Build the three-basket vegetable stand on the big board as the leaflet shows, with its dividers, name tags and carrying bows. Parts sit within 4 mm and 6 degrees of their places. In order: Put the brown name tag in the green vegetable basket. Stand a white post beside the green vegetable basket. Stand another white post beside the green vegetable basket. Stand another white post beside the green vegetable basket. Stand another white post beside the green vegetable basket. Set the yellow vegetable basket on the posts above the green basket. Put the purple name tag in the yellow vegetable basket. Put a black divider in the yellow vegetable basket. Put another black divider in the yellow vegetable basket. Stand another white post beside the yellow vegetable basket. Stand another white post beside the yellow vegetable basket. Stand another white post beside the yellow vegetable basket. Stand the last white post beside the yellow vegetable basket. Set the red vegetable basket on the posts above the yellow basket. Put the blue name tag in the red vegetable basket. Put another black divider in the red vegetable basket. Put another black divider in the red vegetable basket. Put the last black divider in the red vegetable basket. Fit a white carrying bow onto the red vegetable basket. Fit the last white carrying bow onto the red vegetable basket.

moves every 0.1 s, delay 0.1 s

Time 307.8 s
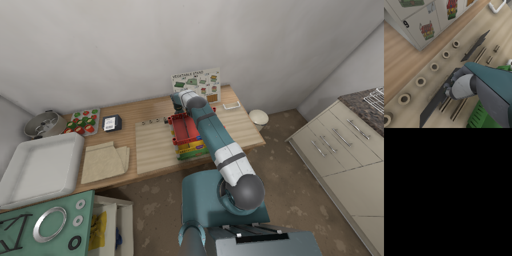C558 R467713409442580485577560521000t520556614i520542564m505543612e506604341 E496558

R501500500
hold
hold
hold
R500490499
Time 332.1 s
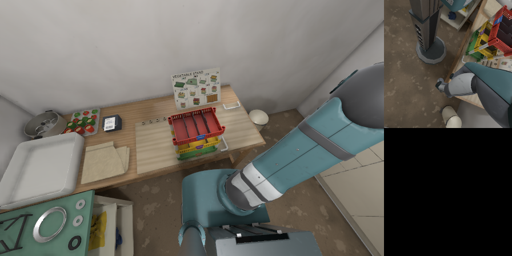C558 R640636323560580501420560499000t541553613i520541564m505541612e567533282 E496558

R528501491500490500500
R515501496500495499500
hold
hold
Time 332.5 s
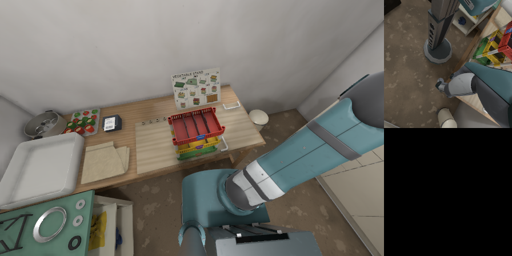C558 R650636320559580509421560488000t541553613i520541564m505541612e574535283 E496558

R499500500500500500500
R500500500
B500500503
B500500509
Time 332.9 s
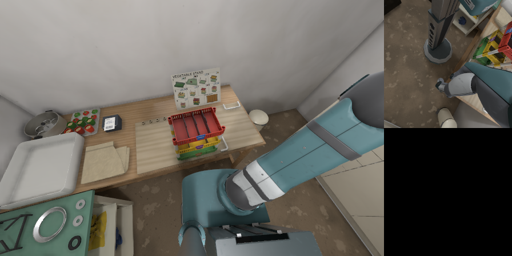C558 R650636320559580509421560488000t541553613i520541564m505541612e574535283 E496558

B500500516
B500500523
R500500501 B500500529
B500500535
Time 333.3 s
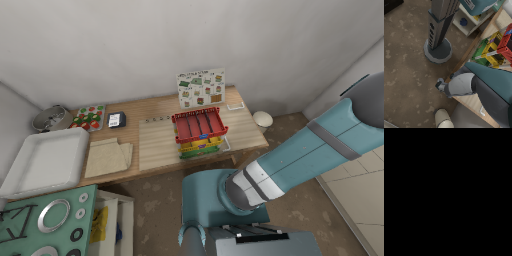C558 R650636320559580509421560488000t541553613i520541564m505541612e574535283 E496558

B500500540
R499500500 B500500546
B500500551
B500500557
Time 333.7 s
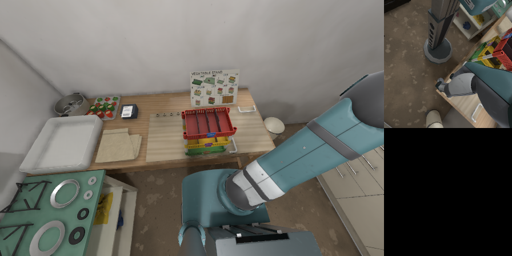C558 R650636320559580509421560488000t541553613i520541564m505541612e574535283 E496558

B500500562
R500500501 B500500566
B500500569
B500500573
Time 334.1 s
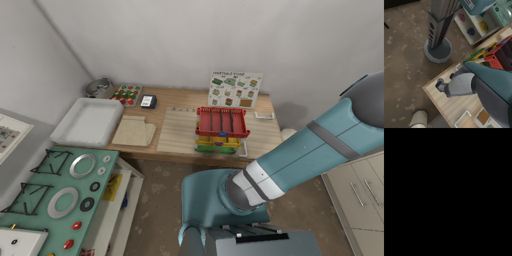C558 R650636320559580509421560488000t541553613i520541564m505541612e574535283 E496558

B500500576
B500500579
B500500582
R499500500500499500500 B500500583
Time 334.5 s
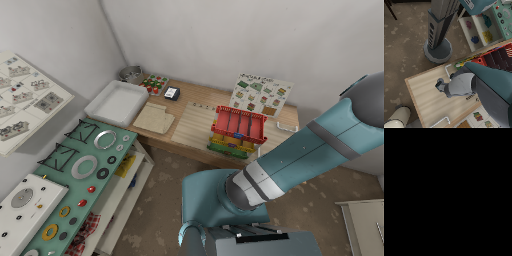C558 R650636320559580508421560488000t541553613i520541564m505541612e574535283 E496558

B500500585
B500500586
B500500586
B500500585
